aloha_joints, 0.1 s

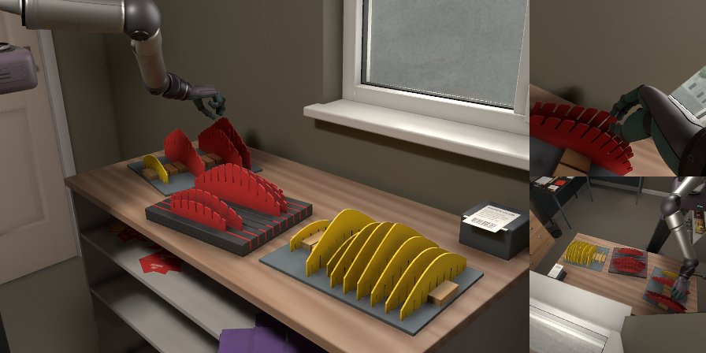R joints 23 99 55 74 9 -55 -64, 737 84 166, 43 -7 -90, 89 -14 44, 9, tips 15 35 124, 24 59 125, 7 59 125, -10 41 65, -21 39 59. Torso joints 931. Base. Camera -291 -1329 632, 61 70 -37, 75 -67 -4
[0.393, 1.735, 0.962, 1.298, 0.160, -0.953, -1.108, 0.09, 0.015, 0.035, 0.124, 0.024, 0.059, 0.125, 0.007, 0.059, 0.125, -0.010, 0.041, 0.065, -0.021, 0.039, 0.059, 0.931, 0.000, 0.000, 0.000]

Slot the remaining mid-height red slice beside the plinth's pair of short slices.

[0.392, 1.739, 0.961, 1.295, 0.157, -0.953, -1.105, 0.09, 0.015, 0.035, 0.124, 0.024, 0.058, 0.125, 0.007, 0.058, 0.125, -0.010, 0.041, 0.066, -0.021, 0.039, 0.059, 0.931, 0.000, 0.000, 0.000]
